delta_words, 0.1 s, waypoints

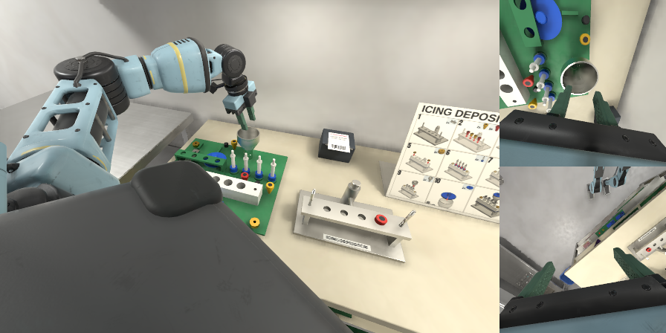R 424 104 -125, 0 100 0, -67 0 75, 110. L -5 355 612, 24 96 15, 52 -26 82, 41. Base. Head 48 43. Camera 1408, 0 68 74, 100 0 0

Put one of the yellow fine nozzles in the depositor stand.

R right 0 tipaway 0 L left 27 down 1 away 26 tipnear 7 ccw 6 tipleft 1 B500500500 E500500
